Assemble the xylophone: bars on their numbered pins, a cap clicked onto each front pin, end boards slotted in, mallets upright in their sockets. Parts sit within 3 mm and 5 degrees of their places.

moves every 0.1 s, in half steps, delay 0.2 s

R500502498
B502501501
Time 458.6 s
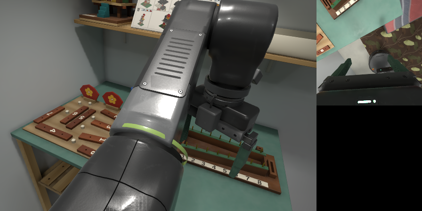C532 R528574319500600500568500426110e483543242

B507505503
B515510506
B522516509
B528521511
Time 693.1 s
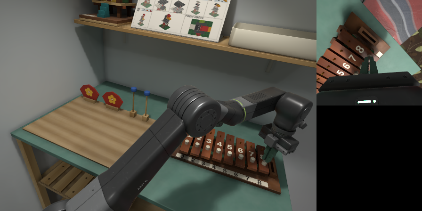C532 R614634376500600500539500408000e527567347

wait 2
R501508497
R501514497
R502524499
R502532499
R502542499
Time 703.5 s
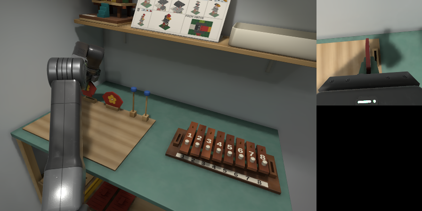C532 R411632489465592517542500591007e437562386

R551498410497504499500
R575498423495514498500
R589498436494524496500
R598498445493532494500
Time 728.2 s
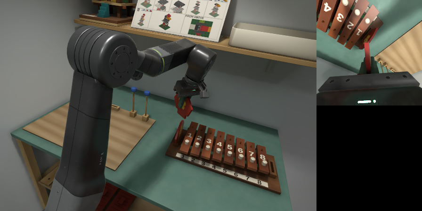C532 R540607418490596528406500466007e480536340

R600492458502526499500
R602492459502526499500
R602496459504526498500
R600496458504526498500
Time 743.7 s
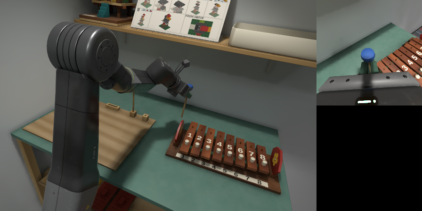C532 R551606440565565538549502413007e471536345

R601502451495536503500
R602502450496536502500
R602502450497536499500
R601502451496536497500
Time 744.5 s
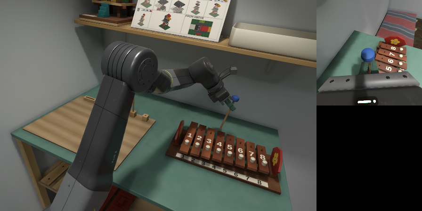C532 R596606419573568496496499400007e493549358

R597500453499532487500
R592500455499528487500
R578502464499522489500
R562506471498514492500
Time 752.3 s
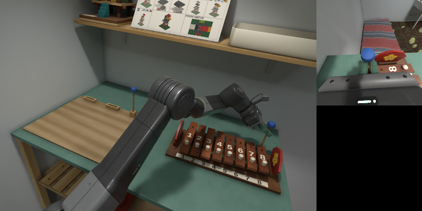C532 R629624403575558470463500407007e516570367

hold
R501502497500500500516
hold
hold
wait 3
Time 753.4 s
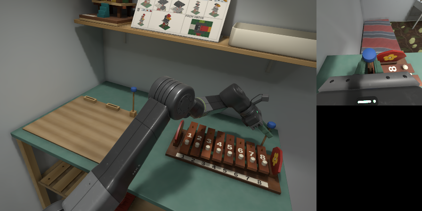C532 R629625403575558470463500407023e516570367

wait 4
R490492502
R477482508
R457468516
R439460522
R421462524500498500500
R408470525501496502500
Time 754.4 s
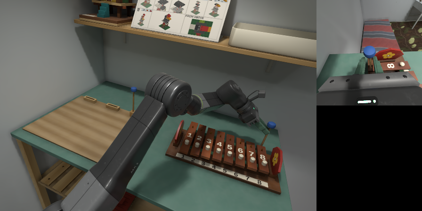C532 R622619406576558470463500407023e509564366

R401480524501494502500
R399490525501492502500
R398498523499490503500
R397502519500490504500
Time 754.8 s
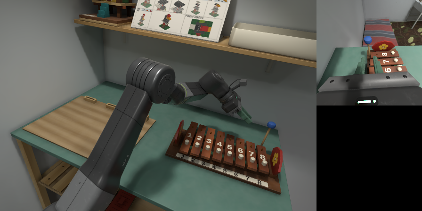C532 R601613412577558473467500406023e495553364

R397504519502490504500
R397506519501492502500
R397508519501492502500
R397508519501490502500
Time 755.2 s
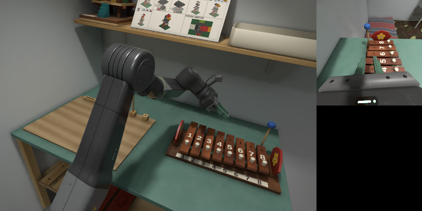C532 R578613417578560479474500403023e482545360

R398506519501490502500
R398506519501490502500
R397506519501490502500
R397508519499490503500
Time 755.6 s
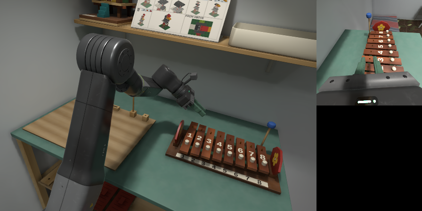C532 R554614422579560485482500402023e471541356

R397508519499490503500
R397506519501490502500
R397506519501490502500
R398508519500490500500
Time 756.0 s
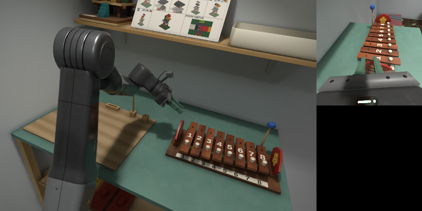C532 R531616427579561491490500401023e461538353

R397506521500490500500
R397506519500490500500
R397506519500490500500
R399506520500490500500
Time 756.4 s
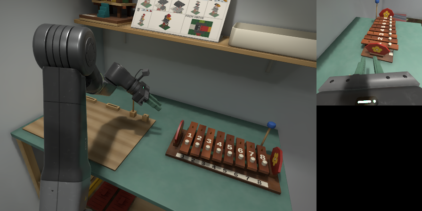C532 R507617432580560498497500400023e452537353

R400506527500490500500
R402508532500490500500
R414508547502490499500
R429506560502492499500
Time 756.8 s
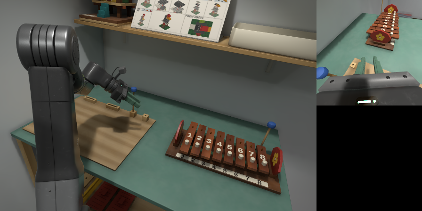C532 R484618437580560504505500400023e444539355

R459506574499492498500
R490504582499492498500
R507504576500494500500
R513504565500494500500
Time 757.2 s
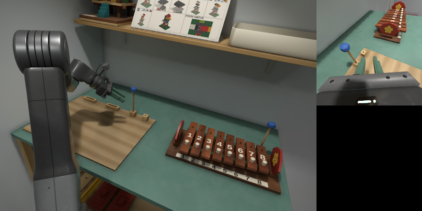C532 R471619452581558509512500401023e438546366

R516506543
R517508523502498499500
R512506507
hold
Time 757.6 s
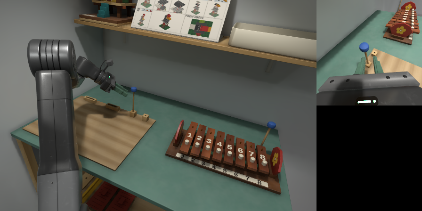C532 R473620464580558512515499401023e438551373

R501500497
hold
hold
hold
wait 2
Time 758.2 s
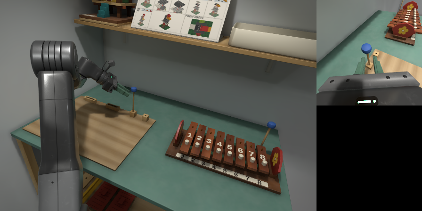C532 R474620465580558512515500401023e439551374

R510506502
R523514507
R533522509
R539526508
R533524504
R522518501
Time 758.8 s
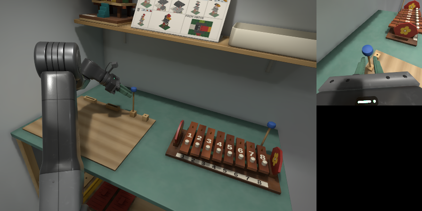C532 R480624467580558512515500401023e441553377

R513508499
hold
hold
hold
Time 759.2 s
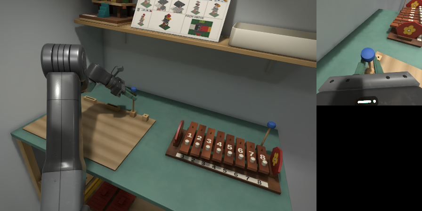C532 R484627468580558512515500401023e443554378

R501500497500500500477
hold
hold
hold
hold
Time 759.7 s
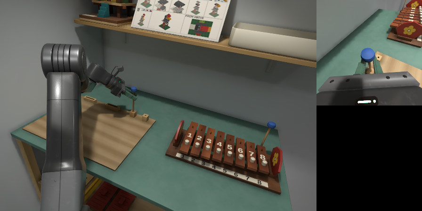C532 R484627468580558512515500401007e443554378

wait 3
R501488497
R501474497
R501462497
R502458499
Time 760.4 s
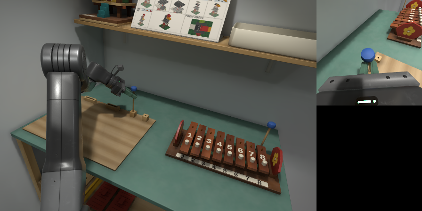C532 R484624468580558512515500401006e443553377

R511456495
R523456487500502500500
R548460475501504502500
R574470465501506502500
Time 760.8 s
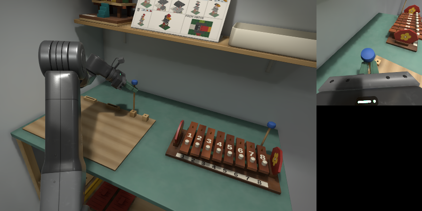C532 R486614467580558512515500401006e444550373

R591482458501510502500
R594492456501512502500
R596494455501512502500
R596494455499512503500
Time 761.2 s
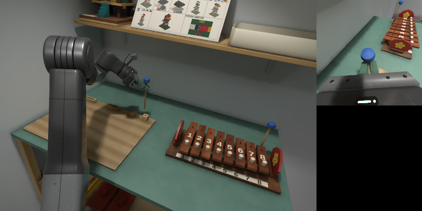C532 R504610459580560507508501400006e452546368

R596494455498512501500
R596496455500512500500
R596496455500512500500
R598494454500512500500
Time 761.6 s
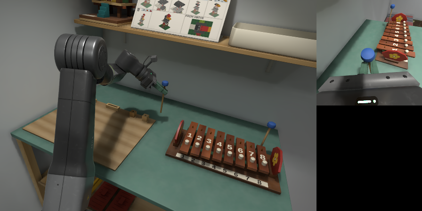C532 R526608450580561499499500400006e461544365

R596494455500510500500
R596494455500510500500
R596494455500512500500
R596496455500512500500
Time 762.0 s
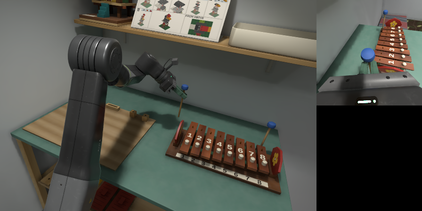C532 R547607440579561492490500400006e470544363

R596496455500512500500
R596494455501512497500
R596494455501512497500
R596494455499512498500
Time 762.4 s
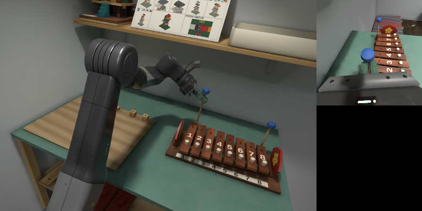C532 R569606431578561485481500402006e479547363

R596494455499512498500
R594494456499510498500
R596494455499510498500
R596496455501512497500
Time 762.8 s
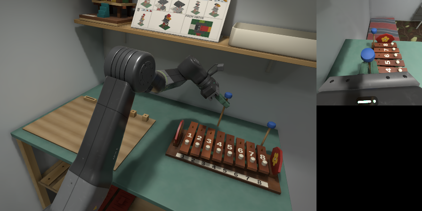C532 R590604421577560477472499404006e490551364

R592498457501512497500
R587502459499508498500
R573514466499506498500
R554524475499504498500
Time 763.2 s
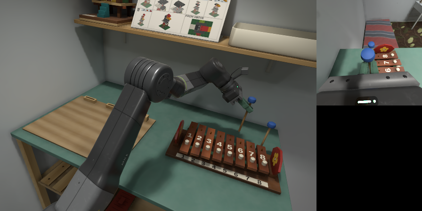C532 R610604412575559471464500407006e503559366

R531526486499502498500
R512524492
R501516497
hold
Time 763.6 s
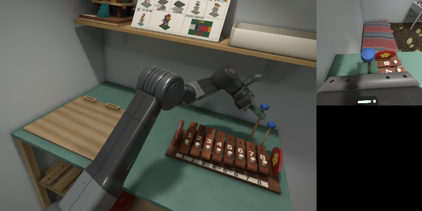C532 R618609409575558469462499407006e508563367

hold
hold
R501502497
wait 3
R501504497
R502508499
R504510498
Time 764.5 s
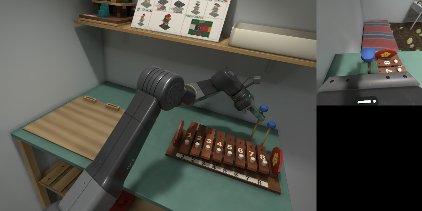C532 R618610409575558469462500407006e508563367

R503512496
R500512496
R501512497
R501512497
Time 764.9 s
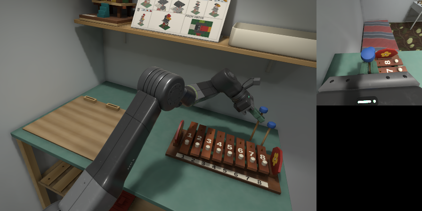C532 R618612409575558469462500407006e508563367

R500512496
R500512496
R500512496
R500514496
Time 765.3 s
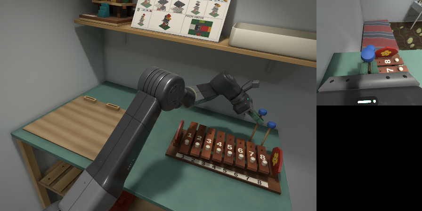C532 R618614408575558469463500407006e508563367

R501512497
R501512497
R501512497
R501510497
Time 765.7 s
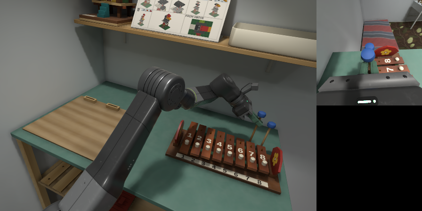C532 R618617408575558469462500407006e508564367

R502512499
R502512499
R501512497
R501510497
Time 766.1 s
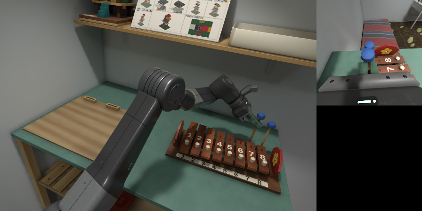C532 R618619408575558469463500407006e509564367

R501510497
R501512497
R501512497
R501512497
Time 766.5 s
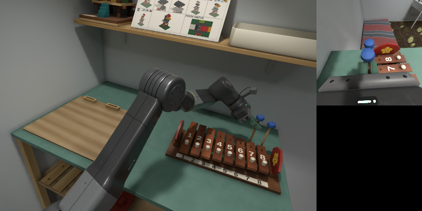C532 R618621408575558469462500407006e509564367

R502512499
R502512499
R501510497
R501508497
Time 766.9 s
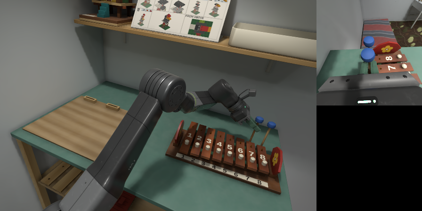C532 R618623408575558469462500407006e510565368

hold
hold
hold
R501500497500500500516
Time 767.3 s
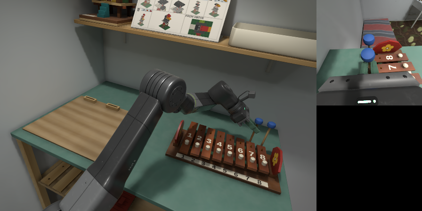C532 R618624408575558469463500407006e510565368

hold
hold
hold
hold
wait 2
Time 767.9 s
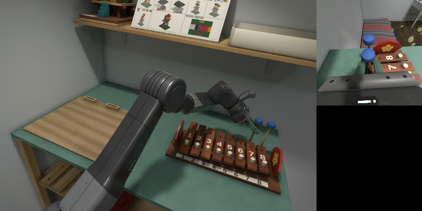C532 R618624408575558469463499407022e510565368

hold
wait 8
R501502497502500499477
hold
hold
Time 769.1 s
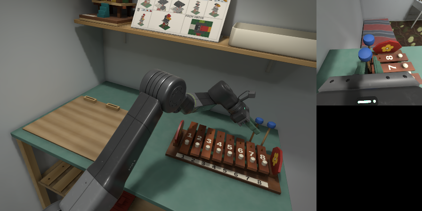C532 R618625408575558470463500407022e510565368

hold
hold
hold
hold
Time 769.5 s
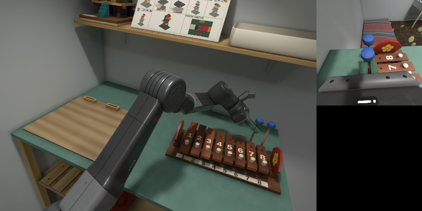C532 R618624408576558470463500407006e510565368

hold
R500500500
R500500500499500498500
hold
R499502498499500498500
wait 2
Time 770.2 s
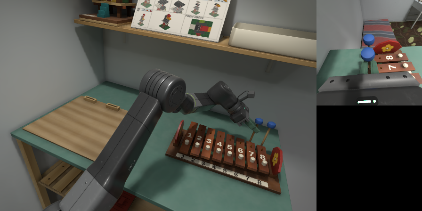C532 R618624408576557469462500407006e509565368

R501502497
hold
hold
R501502497500500500516
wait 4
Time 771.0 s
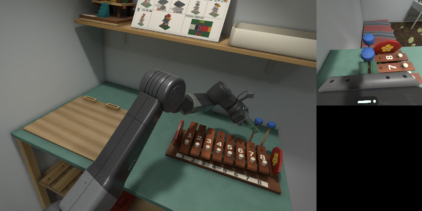C532 R618624408576557469462500407012e509565368

hold
hold
hold
hold
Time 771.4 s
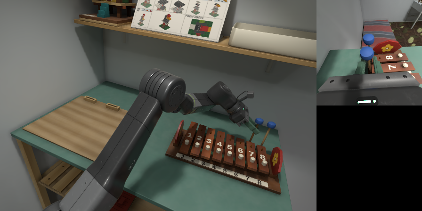C532 R618625408576557469462500407022e509565368

hold
hold
R504502498501500502500
R504502498502500504500
R503500496
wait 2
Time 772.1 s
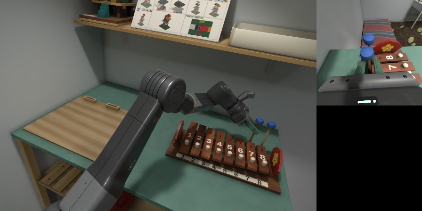C532 R618625408575558469462500407022e510565368

hold
R494496501500500500540
R483488506500500500540
R468476513500500500540
R457470516501500502540
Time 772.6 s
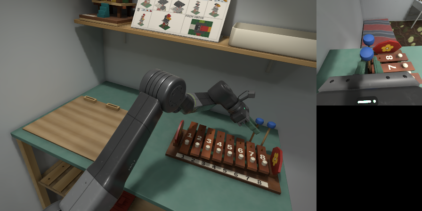C532 R617623408575558469462500407022e508564368

R453468517501500502540
R454472519500500500540
R454484519500500500529
R452496520
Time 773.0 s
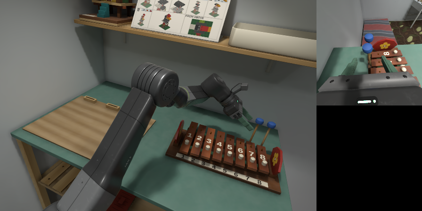C532 R607617413575558470463500407091e501559368

R454498519
R458492519
R467494515
R479496507
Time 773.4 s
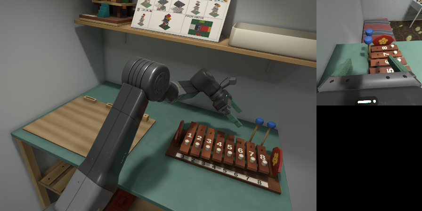C532 R597615417575558470463500407110e496557369

R490498502
hold
hold
hold
